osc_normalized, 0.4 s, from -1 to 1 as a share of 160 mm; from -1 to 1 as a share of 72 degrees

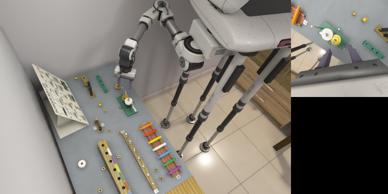R 576 -67 131, 8 16 -98, 89 -46 -1, 53. Base. Camera 761 652 1056, -25 -54 -81, -95 29 10

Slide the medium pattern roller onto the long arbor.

[0.079, -0.453, -0.281, 0.124, -0.080, -0.174, 0.04, 0.000, 0.000, 0.000]
